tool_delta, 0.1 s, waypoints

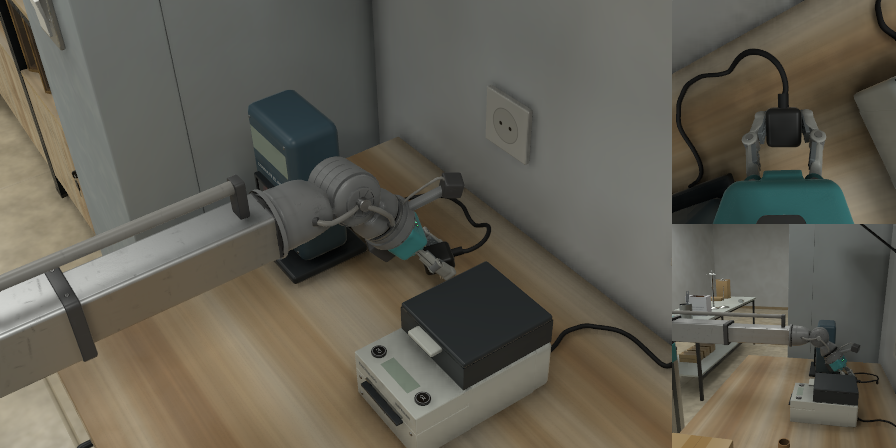R 76 791 902, 60 77 22, 20 13 -97, 35. Camera 838, -5 63 78, 100 8 0

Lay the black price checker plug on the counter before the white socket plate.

R464492478500495515466
